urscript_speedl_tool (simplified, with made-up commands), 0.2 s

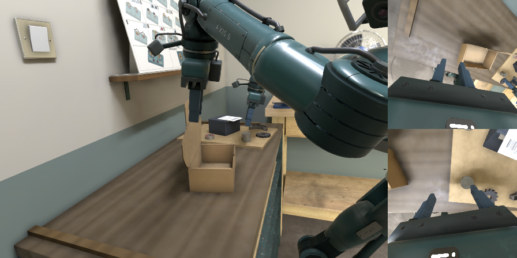R 209 246 1009, -23 97 6, 21 -1 98, 84. L -4 104 529, -12 96 24, 18 -22 96, 31. Base. Camera 1165, -2 26 97, 100 7 0

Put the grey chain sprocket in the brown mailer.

right: speedl(in_tool([-0.122, 0.189, 0.004, 0.00, -0.07, 0.02]), a=5)
right: rq_move(61)
left: speedl(in_tool([0.030, -0.025, -0.082, -0.14, -0.08, 0.01]), a=5)
left: rq_move(184)
set_base([0.000, 0.000, 0.00])
